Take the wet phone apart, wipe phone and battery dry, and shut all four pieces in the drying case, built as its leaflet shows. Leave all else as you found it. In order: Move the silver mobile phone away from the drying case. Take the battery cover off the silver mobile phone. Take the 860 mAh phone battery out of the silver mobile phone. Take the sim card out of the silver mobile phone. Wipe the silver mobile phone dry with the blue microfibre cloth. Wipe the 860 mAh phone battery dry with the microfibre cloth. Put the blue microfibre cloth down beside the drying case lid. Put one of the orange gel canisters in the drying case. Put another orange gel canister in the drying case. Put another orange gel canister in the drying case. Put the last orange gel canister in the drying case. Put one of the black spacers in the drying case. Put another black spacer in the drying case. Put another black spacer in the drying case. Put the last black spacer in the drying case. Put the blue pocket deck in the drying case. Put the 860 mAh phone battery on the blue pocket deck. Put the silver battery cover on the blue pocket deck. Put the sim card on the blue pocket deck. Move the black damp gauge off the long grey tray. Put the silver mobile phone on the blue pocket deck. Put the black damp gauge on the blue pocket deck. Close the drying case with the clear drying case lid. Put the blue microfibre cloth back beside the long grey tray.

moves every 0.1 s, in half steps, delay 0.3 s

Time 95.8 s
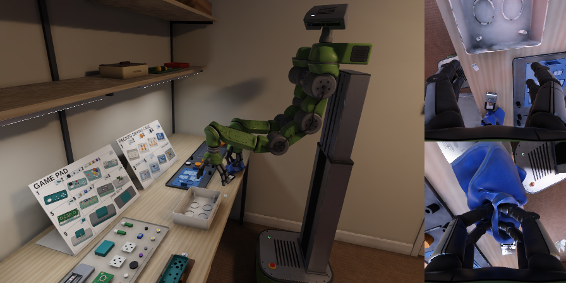C521 R537674604499600500582500443001t518493645i518509644m482508644r482492644e612609625 L504659533500600501409500542125t518571647i518430647m482429647r482571647e580608532

R510502525
R514502533
R511502523
R503502499
R495502477
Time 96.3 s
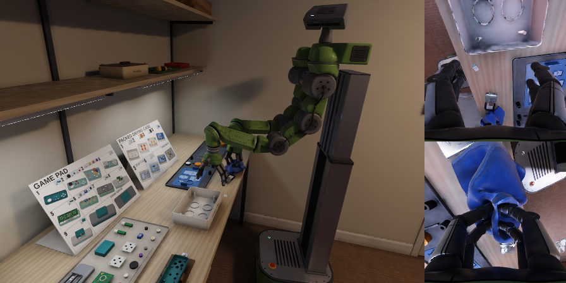C521 R538673605500600500582500443001t518493645i518509644m482508644r482492644e612610625 L504659533500600501409500542125t518571647i518430647m482429647r482571647e580608532

R494502470
R497502480
R503500503
R511500523
R514502533
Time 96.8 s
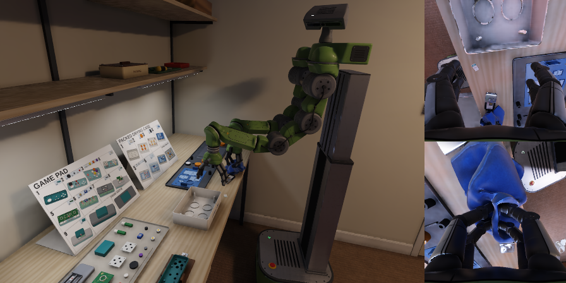C521 R536673601500600500582500443001t518493645i518509644m482508644r482492644e611609624 L504659533500600501409500542125t518571647i518430647m482429647r482571647e580608533

R509502527
R504502508
R501502492
R499502485
R498500487
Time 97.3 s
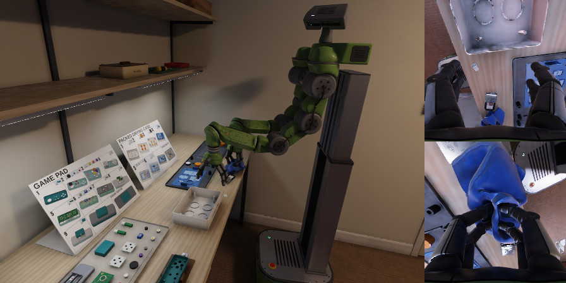C521 R538673606500600500582500443001t518493645i518509644m482508644r482492644e613610626 L504659533500600501409500542125t518571647i518430647m482429647r482571647e580608532

hold
hold
hold
hold
R503502499
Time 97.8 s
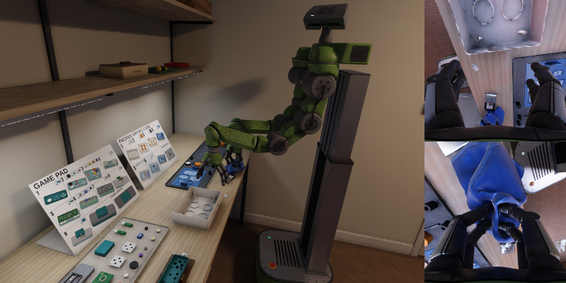C521 R537673604500600500582500443001t518493645i518509644m482508644r482492644e612609625 L504659533500600501409500542125t518571647i518430647m482429647r482571647e580608532

hold
hold
Re500512500 Le498498499
hold
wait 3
R504466501497500509500
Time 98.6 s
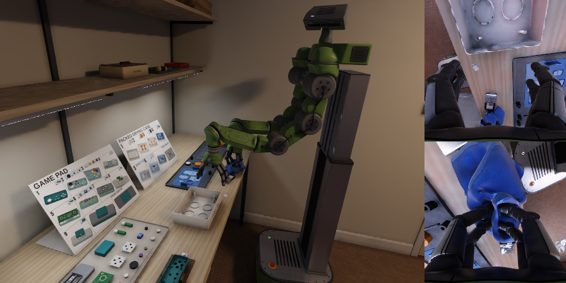C521 R537673603500600500582500443001t518493645i518509644m482508644r482492644e612611625 L504659533500600501409500542125t518571647i518430647m482429647r482571647e580608532

R506428502494500521500
R506398502492500529500
R506382500490498533500
R506374502490500535500
R506372502490500535500
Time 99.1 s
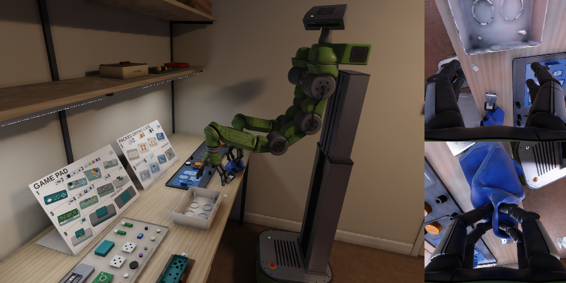C521 R537661603487599497582509443001t518493645i518509644m482508644r482492645e619610627 L504659533500600501409500542125t518571647i518430647m482429647r482571647e580608532

R506374502490500535500
R504374501492500535500
R504374508491500537500
R501378520491500537500
R498396548499502532500
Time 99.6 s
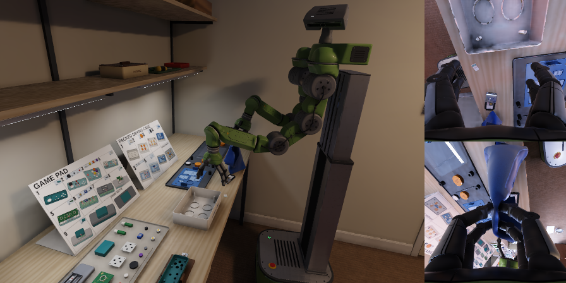C521 R537629604457590488576529442001t518493645i518509644m482508644r482492645e630608630 L504659533500600501409500542125t518571647i518430647m482429647r482571647e580608532

R491420578509506522500r500538472
R485452601517508511500i500463474
R480480614522508504500
R480494620525508502500
R486498622525508501500
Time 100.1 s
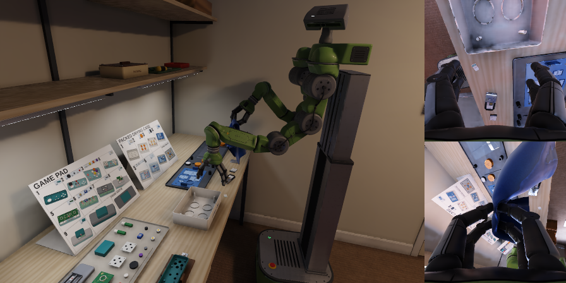C521 R535605619437577491566547441000t518492645i518509644m482507644r482492645e633606631 L504659533500600501409500542125t518571647i518430647m482429647r482571647e580608532

R501498621525510501500
R516500621524510498500
R535500617524510494500
R549500611524510492500
R561500607524510492500
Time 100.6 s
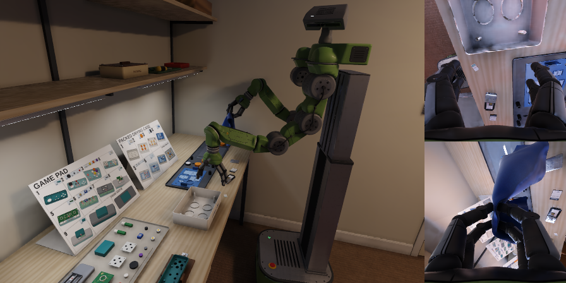C521 R532604651437577512562558448000t518492645i518509644m482507644r482491645e630605631 L504659533500600501409500542125t518571647i518430647m482429647r482571647e580608532

R567500603522510491500
R570502602523510489500
R565510596519508488500
R549540575509506482500
R532570548496504475500
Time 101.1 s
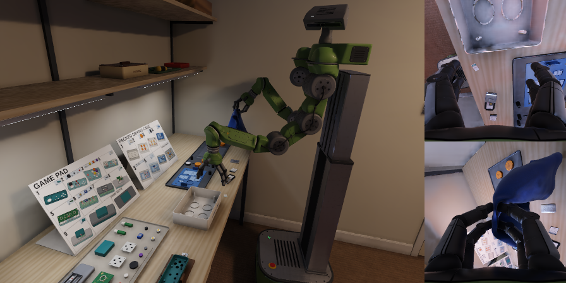C521 R547604679445577532563563455000t519492645i518509644m482507644r482491645e634604629 L504659533500600501409500542125t518571647i518430647m482429647r482571647e580608532

R515590524489502473500
R504598508484502475500
R499598502482502474500
R500598500480500474500
R502598501481500476500
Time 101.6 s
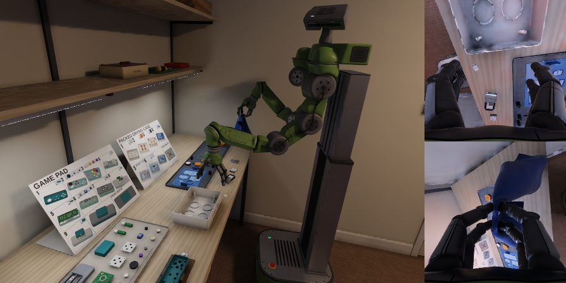C521 R555622691462588529573548451000t519493645i518509644m482507644r482492645e631604630 L504659533500600501409500542125t518571647i518430647m482429647r482571647e580608532

R502598501481500476500
R500596500481500476500
R499596502481500476500m500464474
R499598502482500474500
R499594502481500476500
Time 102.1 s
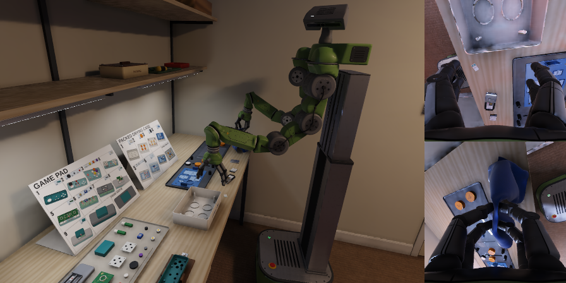C521 R555649691484598512581520445001t519493645i518509644m482507644r482492645e623606636 L504659533500600501409500542125t518571647i518430647m482429647r482571647e580608532

R500570500488500485500
R503546499
R503528497
R503516497
R503506499
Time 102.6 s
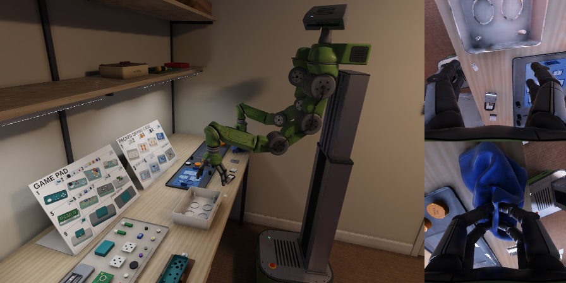C521 R555671691501600500583499444001t519493645i518510645m482507644r482492645e615608643 L504659533500600500409500542125t518571647i518430647m482429647r482571647e580608532

hold
hold
hold
hold
hold
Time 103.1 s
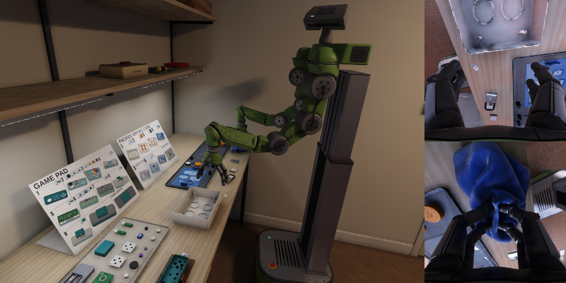C521 R555673691500600500583500444001t519493645i518510645m482507644r482492645e615609643 L504659533500600501409500542125t518571647i518430647m482429647r482571647e580608532

R501500498
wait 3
R503498499t500523486i500466478m500468479r500534477
R503496499t500506495i500485491m500487492r500514491
Rt500485501i500511501m500513502r500488501
Rt500478502i500520502m500522503r500478502
Rt500476502i500524502m500525503r500476502
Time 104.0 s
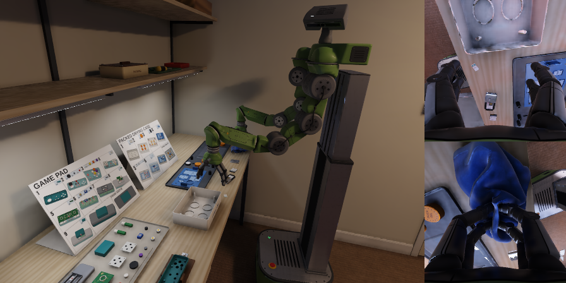C521 R555673691500600500583500444001t519493645i518510645m482507644r482492645e615609643 L504659533500600501409500542125t518571647i518430647m482429647r482571647e580608532

R500496500t500482501i500516501m500516501r500479501
R500472500t500491500i500506500m500506500r500486500
R502444501t500501501r500491500
R500420500t500508499i500490498m500489498r500510498
R497412501500504500500t500519496i500474493m500474492r500531493
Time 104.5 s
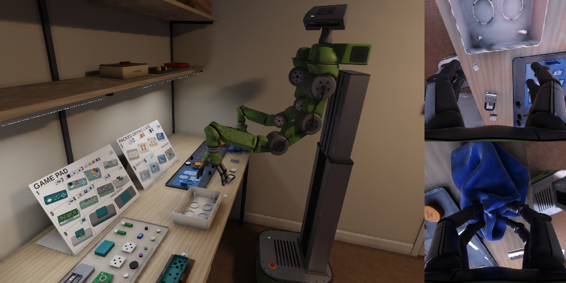C521 R555672691500600500583500444049t519466646i518531646m482531647r482467646e615608643 L504659533500600501409500542125t518571647i518430647m482429647r482571647e580608532

R485426507498520499500t500528490i500461484m500460483r500545483
R469452516498538499500t500496501i500508502m500509502r500496502
R455480524498554499500
R450500527500564500500
R447508528500568500500
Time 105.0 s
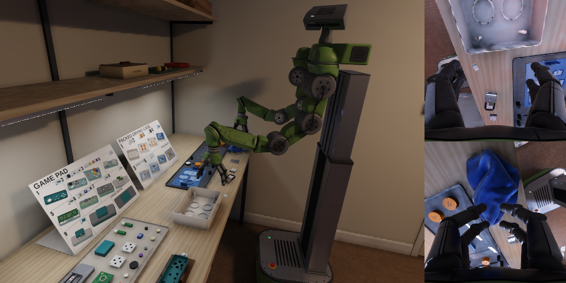C521 R552653692499600500577500436000t519488641i518503637m482505638r482493639e611603646 L504659533500600501409500542125t518571647i518430647m482429647r482571647e580608532

R447508528500570500500
R447508528502570501500
R449510529502568501500
R453510525501568503500
R456514522501566503500
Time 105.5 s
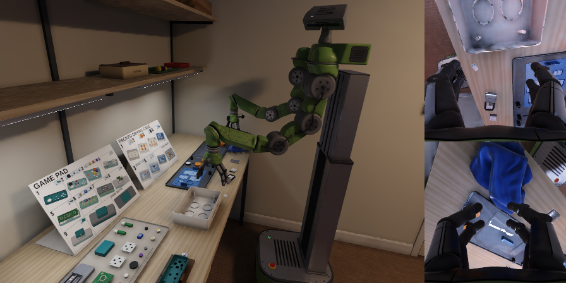C521 R538654699501600499528499404043t519470646i518529646m482530646r482470647e598602655 L504659533500600500409500542125t518571647i518430647m482429647r482571647e580608532

R462530518502552501500
R469546516502536501500
R484554509501518503500
R497550503
R504540499
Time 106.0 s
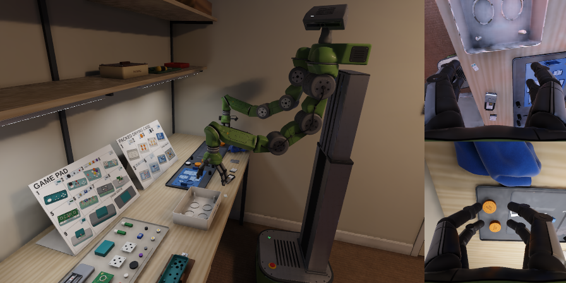C521 R526660706501600499474500404044t519470646i518530646m482530646r482470647e588599661 L504659533500600500409500542125t518571647i518430647m482429647r482571647e580608532

R504526499
R503510499
hold
hold
hold
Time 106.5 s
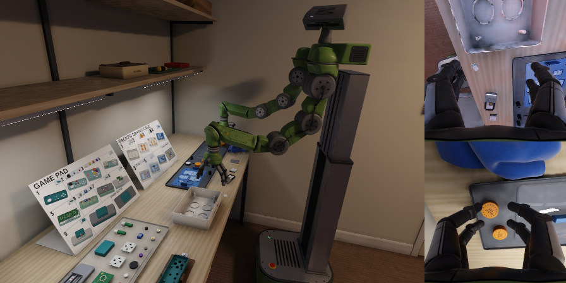C521 R525670707500600499469500405044t519470646i518530646m482530646r482470647e587601662 L504659533500600501409500542125t518571647i518430647m482429647r482571647e580608532

hold
hold
R500514511
R498530523
R500534519
R501530509
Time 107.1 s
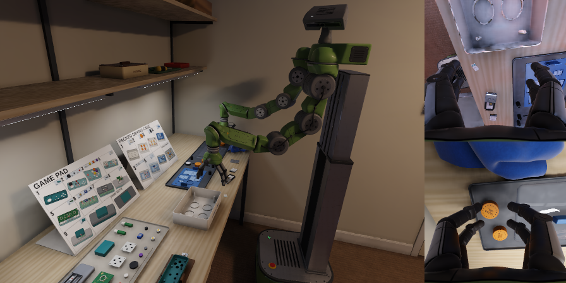C521 R525672707500600500469500405044t519470646i518530646m482530646r482470647e587600662 L504659533500600501409500542125t518571647i518430647m482429647r482571647e580608532

R502522501
R503514499
hold
hold
hold
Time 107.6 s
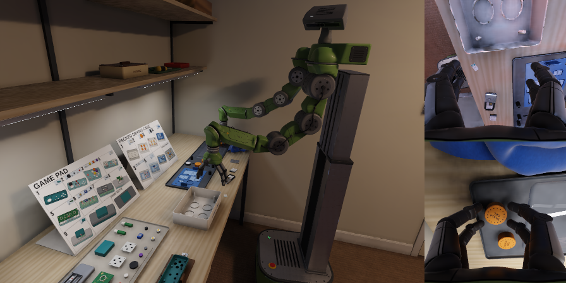C521 R524679710500600500469500405044t519470646i518530646m482530646r482470647e585599665 L504659533500600500409500542125t518571647i518430647m482429647r482571647e580608532

hold
Rt500505500i500495500m500495500r500506500
R501498496501500498500t500511500i500489500m500489500r500511500
Rt500511500i500489500m500488500r500512500
R503498499t500511500i500489500m500488500r500511500
Rt500502499i500496499m500496499r500505499
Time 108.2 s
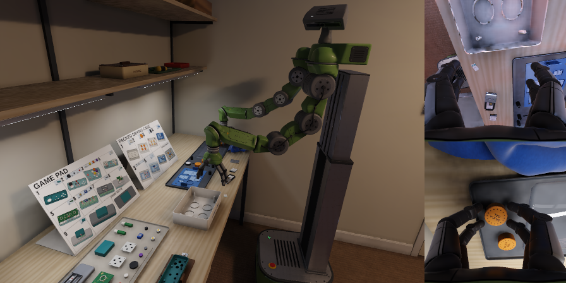C521 R524679710500600500469500405035t519475646i518526646m482526646r482475647e585599665 L504659533500600500409500542125t518571647i518430647m482429647r482571647e580608532

R503498499t500506497i500490496m500490496r500510496
Rt500510495i500483492m500483492r500517492
Rt500512495i500482493m500482492r500519492
Ri500484494
Rm500484494
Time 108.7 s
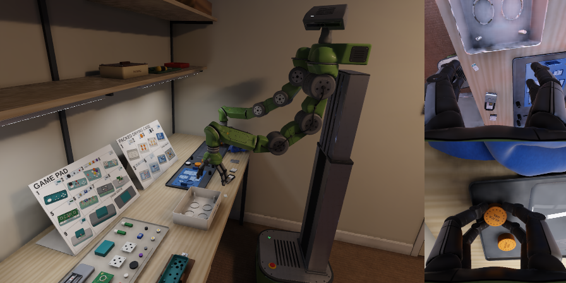C521 R524679710501600500469500405020t519482646i518518645m482518646r482482646e584598665 L504659533500600501409500542125t518571647i518430647m482429647r482571647e580608532

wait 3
R503472499
R503444499
R503424497
R509418488
R522426461
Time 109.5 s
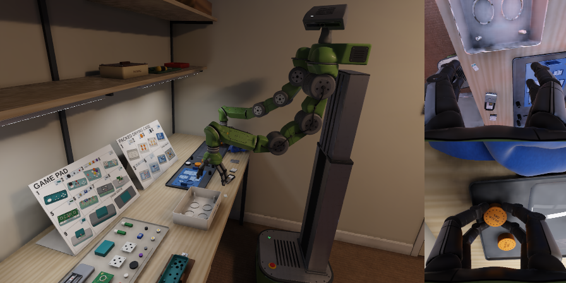C521 R524676710500600500469500405019t519482645i518518645m482517645r482482646e586599664 L504659533500600500409500542125t518571647i518430647m482429647r482571647e580608532

R538442435
R552462415
R559474407
R561482401498500499500
R560486405
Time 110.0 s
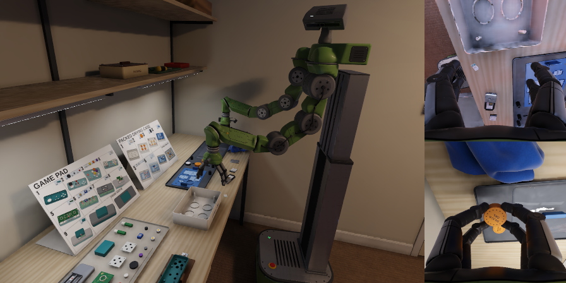C521 R530658701500600501469501405019t519482645i518518645m482517645r482482646e595604655 L504659533500600500409500542125t518571647i518430647m482429647r482571647e580608532

R549498422
R538512441
R521520465
R509520486
hold
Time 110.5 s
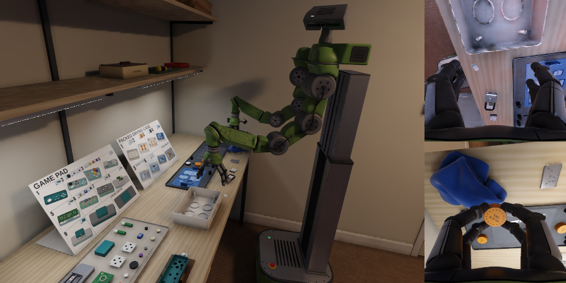C521 R544655679499600501469501405019t519482645i518518645m482517645r482482646e611610641 L504659533500600501409500542125t518571647i518430647m482429647r482571647e580608532

R502504501
hold
hold
hold
R503498499 B505505504
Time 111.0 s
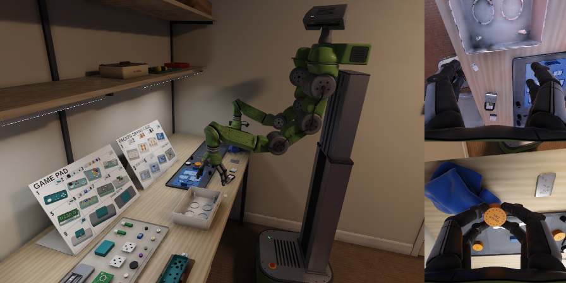C521 R545659676500600500469500405019t519482645i518518645m482517645r482482646e612611640 L504659533500600501409500542125t518571647i518430647m482429647r482571647e580608532

B515513512
B526522520
B535530527
B542537532
B546541536
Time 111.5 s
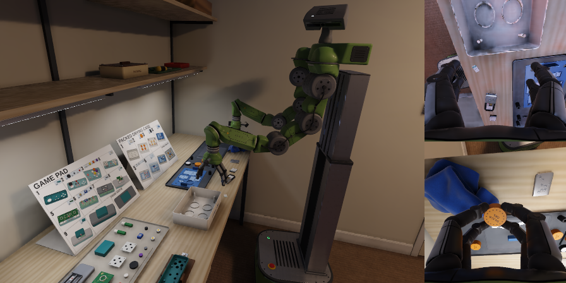C521 R540659672499600499471499404019t519482645i518518645m482517645r482482646e604611635 L502658528499600500408500540125t518571647i518430647m482429647r482571647e575608527

B547543537
B546542537
B542538533
B536532529
B528524522
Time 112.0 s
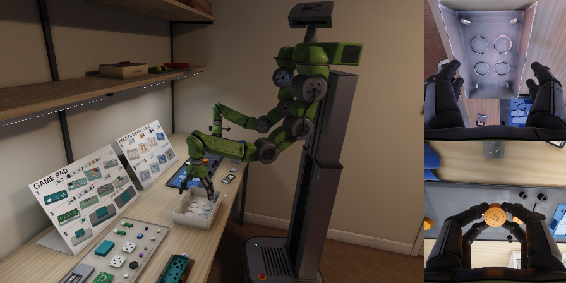C521 R503659639500600500483500401019t519482645i518518645m482517645r482482646e572611611 L482660492500600501404500528125t518571647i518430647m482429647r482571647e557608500

B519516515
hold
hold
hold
hold
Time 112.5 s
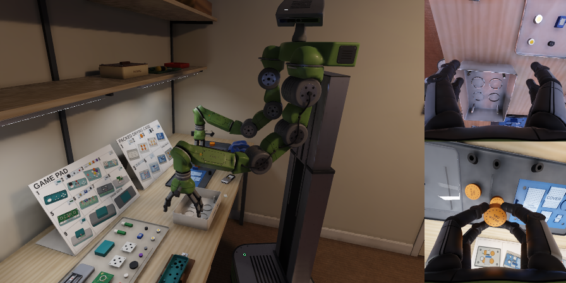C521 R482659615500600501491501400019t519482645i518518645m482517645r482482646e556611596 L474660466500600501402500520125t518571647i518430647m482429647r482571647e549608484

hold
hold
hold
hold
hold
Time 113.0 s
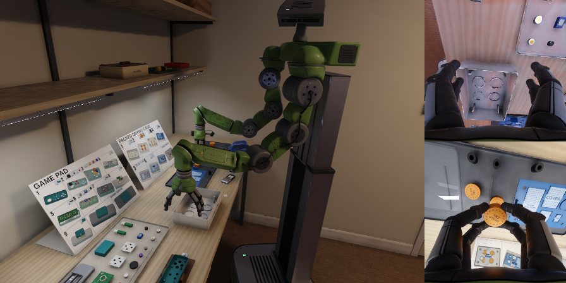C521 R483659617500600500491500400019t519482645i518518645m482517645r482482646e556611597 L475659468500600500402500520125t518571647i518430647m482429647r482571647e549608484

hold
hold
R499488491500488500500 L525496484500492500500
R497480478500474500500 L546494466500484500500
R498484465500456500500t499511496i501484494m501485494r501518492 L566492452500478500500
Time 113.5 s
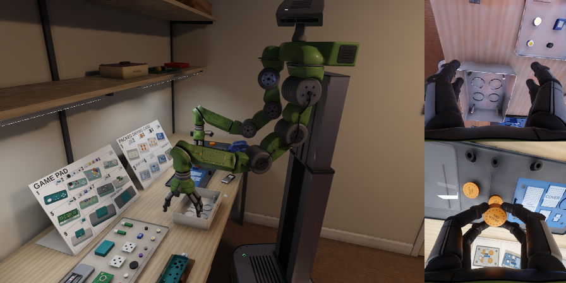C521 R483659616500600500491500400019t519482645i518518645m482517645r482482646e556611597 L475659467500600501402500520125t518571647i518430647m482429647r482571647e549608484

R499494457500442500500 L577490447500474500500
R496500452500434500500 L575490451500476500500
R497502450500432500500 L564490459500478500500
R495502449497432501500 L547494470501484498500
R495504449498432499500 L531496479499490497500
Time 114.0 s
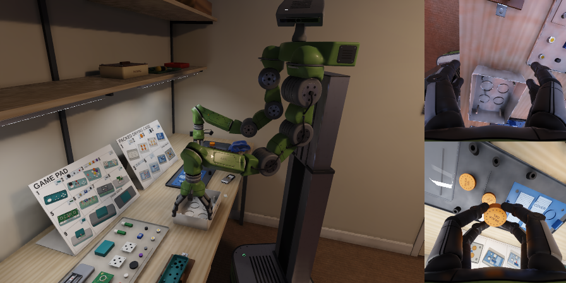C521 R482656608500600500527500404019t519483645i518518645m482518645r482483646e556609595 L489657457499600501400499503125t518571647i518430647m482430647r482571647e561611483

R498504446500434500500 L514498490
R499502442499432502500 L505498498500498500500
R504504436497432501500
R507504426498434499500
R513504411500434500500
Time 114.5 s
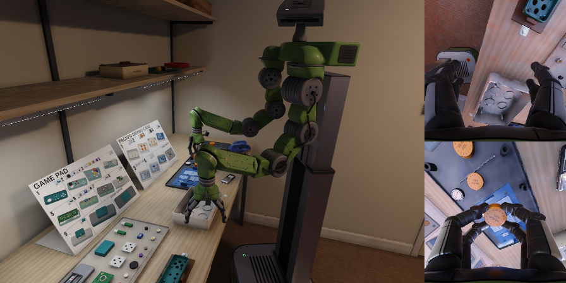C521 R480657594500600500578500437019t519483645i518518645m482518645r482483646e557608591 L497656451500600500400500493125t518571647i518430647m482430647r482571647e566611483

R520504397499436502500
R527506389498440499500
R529508385498444499500
R529508383498446499500
R531508384497448501500
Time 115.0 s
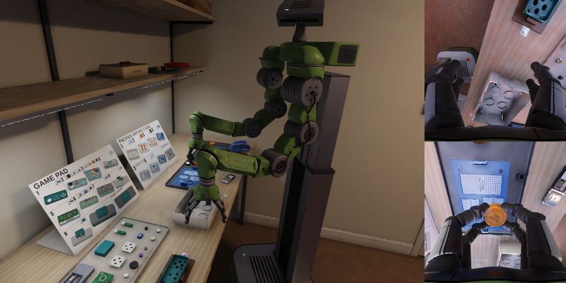C521 R483659571500600501600500493019t519483645i518518645m482518645r482483646e558608587 L498656451499600501400500493125t518571647i518430647m482430647r482571647e566611483

R532506382497448501500
R530506381498446499500
R529506383498446499500
R529506383498446499500
R529506383497446501500
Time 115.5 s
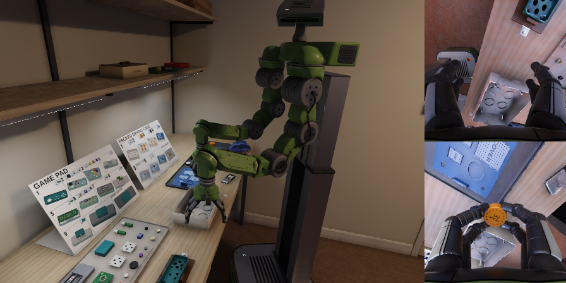C521 R491661540500600501591500542019t519483645i518518645m482518645r482483646e556607578 L498656451499600500400500493125t518571647i518430647m482430647r482571647e566611483

R530508387496448501500
R522518414496462499500 L502498501
R515526446498476499500
R507526475497488501500
R502520494
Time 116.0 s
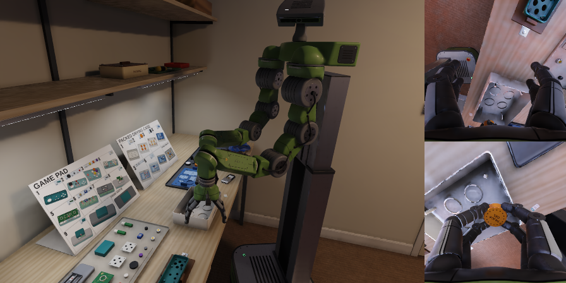C521 R499664509500600501561499579019t519483645i518518645m482518645r482483646e551604564 L498656451499600501400500493125t518571647i518430647m482430647r482571647e566611483

R501512503
hold
hold
hold
hold
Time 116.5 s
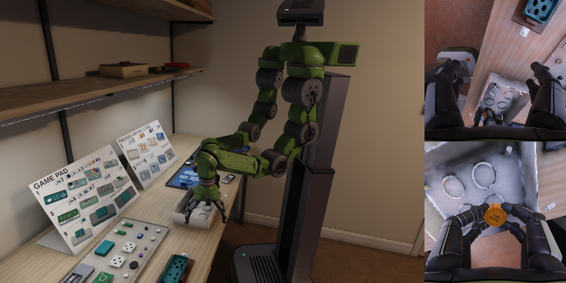C521 R500669504500600500554500584019t519483645i518518645m482518645r482483646e551605562 L497656451499600501400499493125t518571647i518430647m482430647r482571647e566611483

hold
R499498504
hold
hold
hold
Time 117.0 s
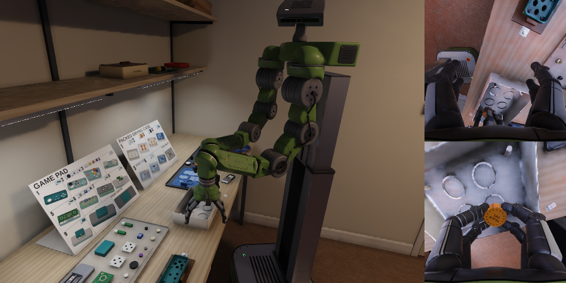C521 R500669504500600500554500584019t519483645i518518645m482518645r482483646e551605563 L498656451499600501400500493125t518571647i518430647m482430647r482571647e566611483

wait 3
R501512503
R499528502
R499538502
R497538501
R499530502
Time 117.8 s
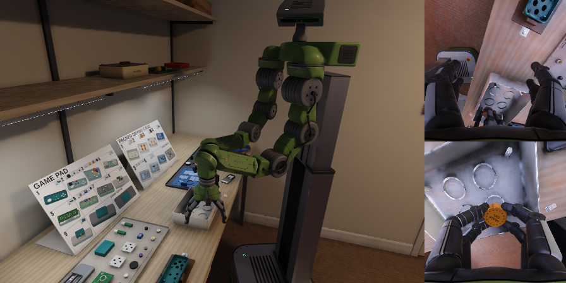C521 R500671505500600500554500584019t519483645i518518645m482518645r482483646e550606562 L498656451499600501400499493125t518571647i518430647m482430647r482571647e566611483

R499518502
R501508503
R501504503
hold
hold
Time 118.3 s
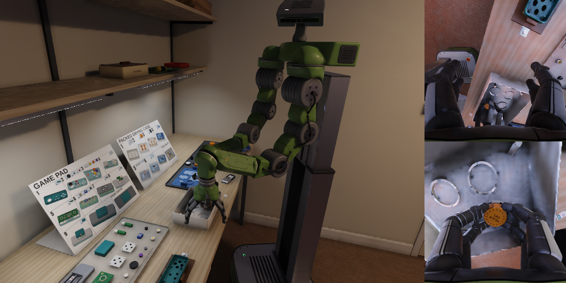C521 R499679504500600500554500584019t519483645i518518645m482518645r482483645e550607562 L497656451499600501400500493125t518571647i518430647m482430647r482571647e566611483

Rt500508497i501487495m501488496r501513495
Rt500503499i500496499m500496499r500505499
Rt500499500i500501500m500501500r500499500
Rt500499500i500501500m500501500r500499500
Rt500498500i500501500m500502500r500498500
Rt500498500i500502500m500502500r500498500
Rt500494500i500506500m500506500r500493500
Rt499492501i500509501m500509501r500490501
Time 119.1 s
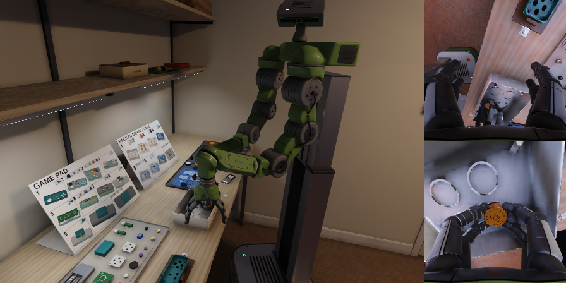C521 R499679504500600500555500584023t519481645i518520645m482520645r482481645e550607562 L498656451499600501400499493125t518571647i518430647m482430647r482571647e566611483

Ri500510501m500510501r500489501
R503500503i500506501r500495501
R501492503i500501501m500501501r500499501
R501470503
R501444504r500501500
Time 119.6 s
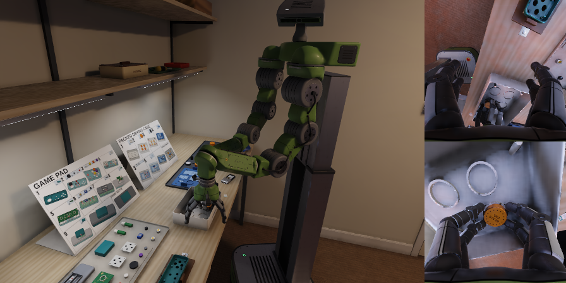C521 R499680504500600500555500584040t518473646i518528646m482528646r482472646e550607562 L497656451499600501400500493125t518571647i518430647m482430647r482571647e566611483

R501422515i500499500m500499500
R496418535501502498500
R487444572501510498500
R479478605501516498500
R477498623503518499500
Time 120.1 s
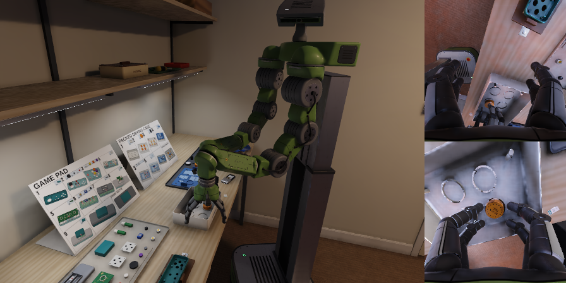C521 R499667506500600499554501584040t518472646i518528647m482528647r482472647e551605565 L498656451499600501400500493125t518571647i518430647m482430647r482571647e566611483

R475500627503518499500
R478502626502518501500
R478504626502518501500
R478504626503518499500
R476502625503518499500e512496532
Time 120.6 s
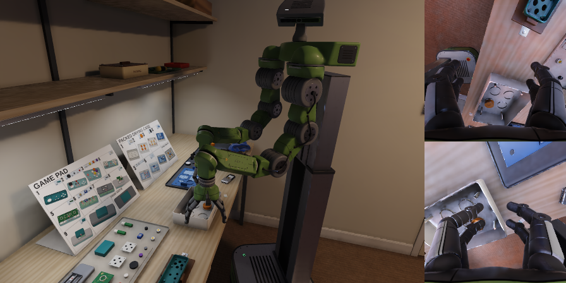C521 R493662534500600499566500575040t518472646i518528647m482528647r482472647e557607579 L497656451499600501400500493125t518571647i518430647m482430647r482571647e566611483

R476504625502518501500e509492529 Le500498500
R475502627502516501500
R478504626502516501500
R480502627502518501500
R486504627502518501500
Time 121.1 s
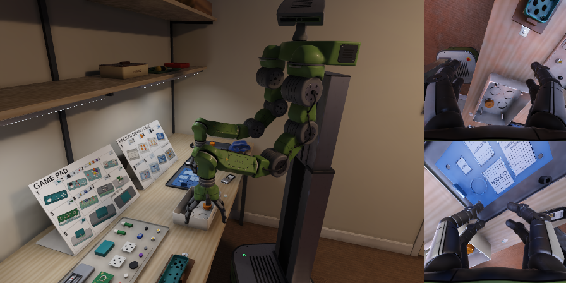C521 R486663566500600499577500564040t518472646i518528647m482528647r482472647e560606588 L498656451499600501400499493125t518571647i518430647m482430647r482571647e566611483

R490502628502516501500
R498502629503516499500
R507502628503516499500
R518504628502516501500
R525502626502516501500
